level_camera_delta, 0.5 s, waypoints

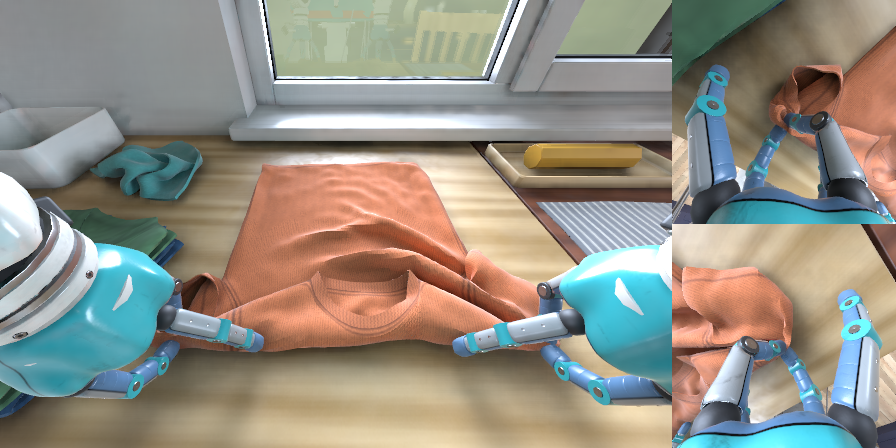R 191 229 77, 1 99 13, -1 13 -99, 0, tips 0 -6 119, 75 0 122, 0 3 119, -76 0 122. L -151 231 82, 0 99 14, 0 -14 99, 0, tips 0 9 122, 76 0 122, 0 -4 119, -75 0 122. Base. Head 0 44. Camera 254, 0 70 72, 100 0 0

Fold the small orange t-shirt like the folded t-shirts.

R500500491491500500527t500483504i519500489m500519504r480500488 L500500491491500500526t500512502i520500488m500482504r480500488 B500500500
